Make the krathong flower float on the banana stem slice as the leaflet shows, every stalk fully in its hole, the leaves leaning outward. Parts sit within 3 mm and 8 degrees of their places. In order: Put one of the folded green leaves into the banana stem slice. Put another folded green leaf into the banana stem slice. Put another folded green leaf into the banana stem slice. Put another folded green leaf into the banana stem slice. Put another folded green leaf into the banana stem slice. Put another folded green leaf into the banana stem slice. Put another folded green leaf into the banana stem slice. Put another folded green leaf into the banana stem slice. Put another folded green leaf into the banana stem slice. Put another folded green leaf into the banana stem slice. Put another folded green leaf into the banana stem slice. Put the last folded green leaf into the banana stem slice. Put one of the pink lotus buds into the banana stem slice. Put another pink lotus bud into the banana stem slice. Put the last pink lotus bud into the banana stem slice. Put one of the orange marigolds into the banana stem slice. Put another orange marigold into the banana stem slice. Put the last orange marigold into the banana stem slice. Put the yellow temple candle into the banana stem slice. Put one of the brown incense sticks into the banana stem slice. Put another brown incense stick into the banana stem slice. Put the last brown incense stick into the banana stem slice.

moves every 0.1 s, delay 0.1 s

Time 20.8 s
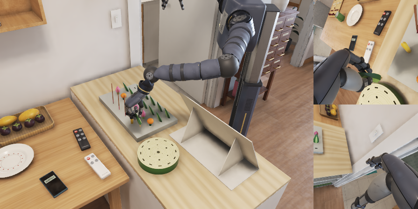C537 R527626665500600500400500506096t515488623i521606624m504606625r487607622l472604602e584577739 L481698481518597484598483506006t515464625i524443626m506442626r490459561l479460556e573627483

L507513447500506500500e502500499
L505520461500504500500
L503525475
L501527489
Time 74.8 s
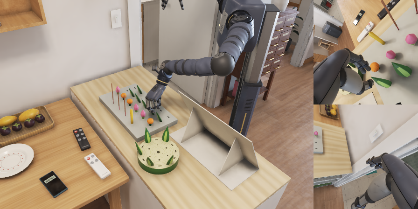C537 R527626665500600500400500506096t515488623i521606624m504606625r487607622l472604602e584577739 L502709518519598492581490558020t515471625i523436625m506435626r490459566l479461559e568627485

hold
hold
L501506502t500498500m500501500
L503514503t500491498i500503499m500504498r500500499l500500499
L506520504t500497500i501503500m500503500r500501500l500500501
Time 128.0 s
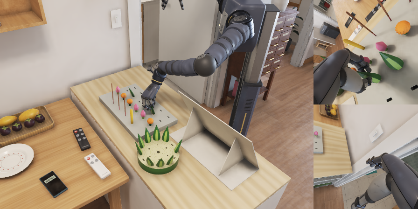C537 R527626665500600500400500506096t515488623i521606624m504606625r487607622l472604602e584578739 L496717535519598492581489558008t515464623i524441624m506441624r490459560l478460554e553633496

L502469496500498500500e505484493
L504463490500496500500e510482489
L509466476500487500500
L514473462501478500500
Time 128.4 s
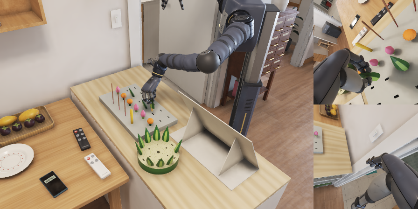C537 R527627665500600500400500506096t515488623i521606624m504606625r487607622l472604602e584577739 L497704532519598493578490562007t515463623i524441624m506441624r490459561l478460555e558626491

L516480456501471500500
L517487455501468499500
L516491455501467499500
L516492454500467500500
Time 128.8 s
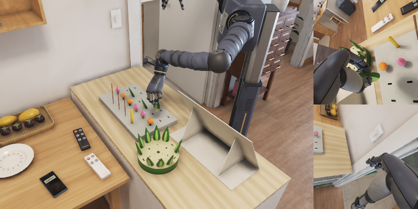C537 R527626665500600500400500506096t515488623i521606624m504606625r487607622l472604602e584577739 L504696514520598503545488589007t515463623i524441624m506441624r490459561l478460555e567624485

L517492454500467500500
L518492455500467500500
L518492455500467500500e516493493
L517492455500467500500
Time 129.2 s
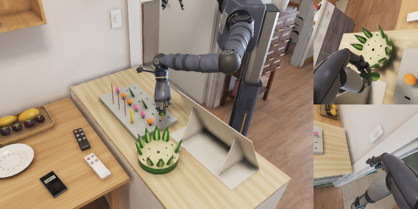C537 R527626665500600500400500506096t515488623i521606624m504606625r487607622l472604602e584577739 L511693495515598513497487599007t515463623i524441624m506441624r490459561l478460555e575622482

L517492455500467500500
L518493456500467500500
L517493456500468501500t500501500
L518494455500468501500
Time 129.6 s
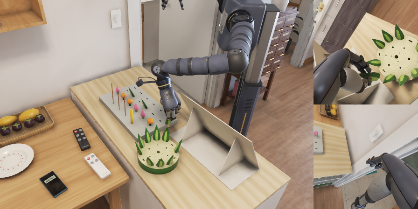C537 R527626665500600500400500506096t515488623i521606624m504606625r487607622l472604602e584577739 L518690476507598519451487586007t515463623i524441624m506441624r490459561l478460555e581621480

L519498453500468501500
L519505453500470500500m500499500
L514520463500479500500t500500501i500500501m500501501r500501505l501501504
L509535477499490500500t500499501i500502501m500503501
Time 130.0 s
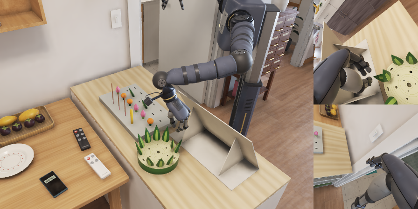C537 R527626665500600500400500506096t515488623i521606624m504606625r487607622l472604602e584577739 L526690456497598520418486556008t515464623i524441624m506441624r490459561l478460555e581621480

L504540489499497500500t500498501
L501537497t500496500i500504500m500504500
L500531501t500496500i500505500m500505500e489507504
L500523501t500496500i500505500
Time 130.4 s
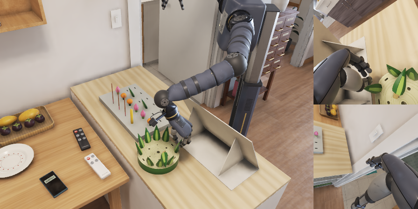C537 R527626665500600500400500506096t515488623i521606624m504606625r487607622l472604602e584577739 L527707452496598520415486551002t515462624i524444625m506445625r490460566l479461559e577626481

L500512500t500496500i500505500m500504500
Lt500499500i500501500m500501500
Lt500497499i499502499m500502499r500500498l500500499
Lt500496499i499502499m500503499r500500497l500500498
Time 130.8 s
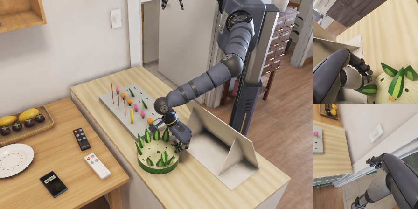C537 R527626665500600500400500506096t515488623i521606624m504606625r487607622l472604602e584578739 L527711452496598520415486551000t515459624i524448626m506449625r490460566l479461559e576627482

L500498500m500502499
L500493500t500503500i501496501m500496500r500500499
L500488500500501500500t500514501i502487501m500484501r500500502l500500501
L498484500500508500500t500521500i502480500m500480501l500500502
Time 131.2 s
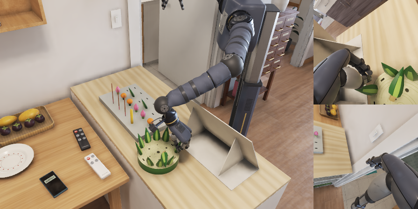C537 R527626665500600500400500506096t515488623i521606624m504606625r487607622l472604602e584578739 L527709452496598519415486552000t515459624i524446626m506447625r491460563l479461557e577626481

L496483499499516501500t500519500i500482500m500481500
L495486498499522501500r499500501
L493490497499525501500i499495500
L492493496499527501500
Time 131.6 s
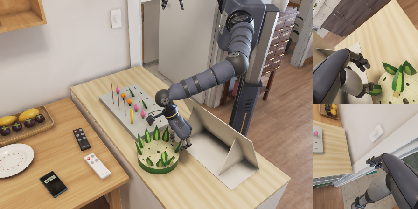C537 R527626665500600500400500506096t515488623i521606624m504606625r487607622l472604602e584578739 L526703451500598519431486571038t515480624i524427626m506426625r490460565l479461559e581623480

L491494496499528501500
L491495496499527501500
L490497496499527501500
L490498496499527501500
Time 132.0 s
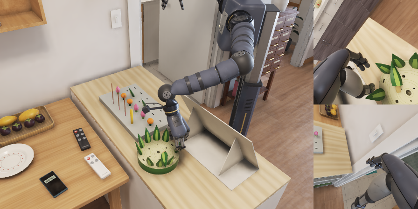C537 R527626665500600500400500506096t515488623i521606624m504606625r487607622l472604602e584578739 L522701449506598517465486593040t515481624i524425626m506426625r490460566l479461559e586622479

L490499496500527501500
L490499496500527501500
L490500496500528502500
L490500496500528502500
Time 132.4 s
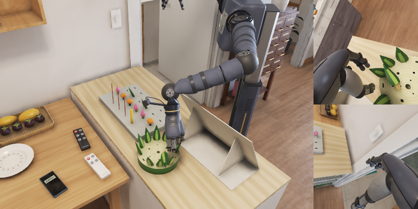C537 R527626665500600500400500506096t515488623i521606624m504606625r487607622l472604602e584578739 L518700447511599513506486599040t515481624i524425626m506426625r490460566l479461559e590621478

L491500497500527502500
L491501500500527502500
L492502502500527502500
L494502506500527501500
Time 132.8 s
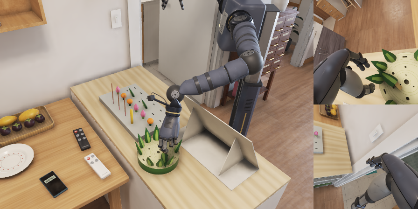C537 R527626665500600500400500506096t515488623i521606624m504606625r487607622l472604602e584578739 L514701446513599508545487588040t515481624i524425626m506426625r490460566l479461559e593620477

L497503509501527501500
L499504510501527502500
L500506510501527502500
L500507509501528501500
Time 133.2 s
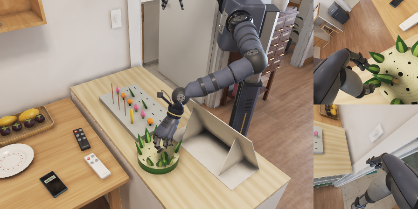C537 R527626665500600500400500506096t515488623i521606624m504606625r487607622l472604602e584578739 L512702450513599503576488563040t515481624i524425626m506425625r490460566l479461559e597619477

L500509507501528500500
L500511505501527500500
L499512505501526501500
L500517503501522501500
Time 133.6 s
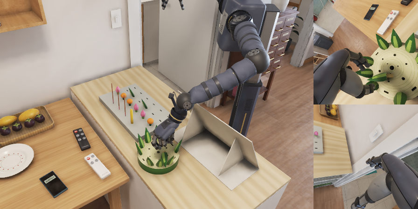C537 R527626665500600500400500506096t515488623i521606624m504606625r487607622l472604602e584578739 L512707452514599499595487528040t515481624i524425626m506425625r490460566l479461559e597619477

L500520502501516501500
L500514501
L500505500500503500500
hold
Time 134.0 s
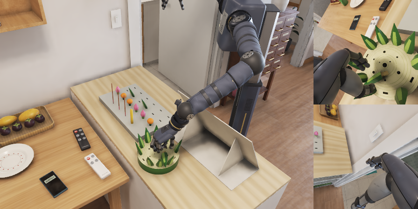C537 R527626665500600500400500506096t515488623i521606624m504606625r487607622l472604602e584578739 L512713453512599498599488509040t515481624i524425626m506425625r490460566l479461559e594621477

hold
L502506502500499500500
L502513503
L502518502
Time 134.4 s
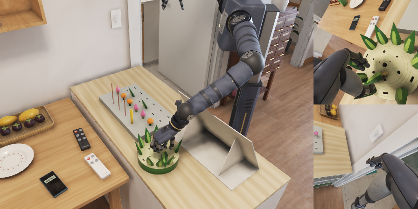C537 R527626665500600500400500506096t515488623i521606624m504606625r487607622l472604602e584578739 L512715453512599498599488509040t515481624i524425626m506425625r490460566l479461559e593622477

L500520500
L500519500
L500515500
L501510500
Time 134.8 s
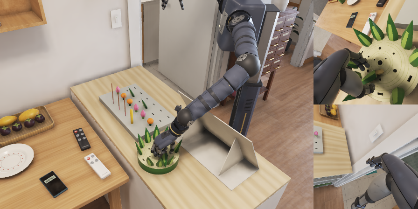C537 R527626665500600500400500506096t515488623i521606624m504606625r487607622l472604602e584578739 L512723454513599498599488509040t515481624i524425626m506425625r490460566l479461559e589625478

L500507501
L500504500
hold
L500500500
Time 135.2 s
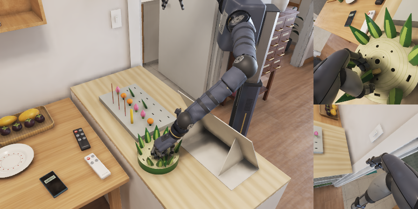C537 R527626665500600500400500506096t515488623i521606624m504606625r487607622l472604602e584578739 L513725454512599498599488509040t515481624i524425626m506425625r490460566l479461559e588626478

hold
hold
Lt500494500i500505500m500504500
Li500506500m500505500
Lt500494500i500506500m500505500
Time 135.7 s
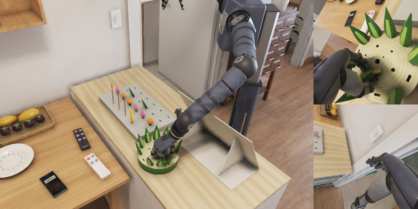C537 R527626665500600500400500506096t515488623i521606624m504606625r487607622l472604602e584578739 L513725454512599498599488509033t515477624i524429626m506429625r490460566l479461559e588626478

Lt500495500i500506500m500505500
Lt500496500i500506500m500505500
Lt500496500i500506500m500505500
Lt500496500i500507500m500505500
